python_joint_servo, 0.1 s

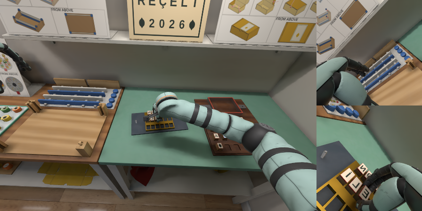R joints 68 37 -55 97 62 -95 90, 602 -70 33, 0 0 -100, 100 9 0, 23, tips 12 22 104, 20 58 105, 5 56 105. L joints 104 94 -61 112 119 -97 75, 523 304 328, 0 0 -100, -100 0 0, 81, tips 13 10 103, 18 -89 104, 3 -90 105. Torso joints 187. Base. Camera 207 -11 509, 70 -11 -70, -13 -99 3
right.servo_j([1.191, 0.651, -0.952, 1.694, 1.087, -1.654, 1.578])
right.gripper.move(0.023)
right.move_thumb(0.012, 0.022, 0.104)
right.move_index(0.020, 0.058, 0.105)
right.move_middle(0.005, 0.056, 0.105)
left.servo_j([1.815, 1.641, -1.069, 1.962, 2.069, -1.688, 1.314])
left.gripper.move(0.081)
left.move_thumb(0.013, 0.010, 0.103)
left.move_index(0.018, -0.089, 0.104)
left.move_middle(0.003, -0.090, 0.105)
torso.move(0.187)
base.move(0.000, 0.000, 0.000)

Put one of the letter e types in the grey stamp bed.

right.servo_j([1.194, 0.652, -0.950, 1.694, 1.095, -1.659, 1.577])
right.gripper.move(0.027)
right.move_thumb(0.012, 0.021, 0.104)
right.move_index(0.020, 0.060, 0.105)
right.move_middle(0.005, 0.059, 0.105)
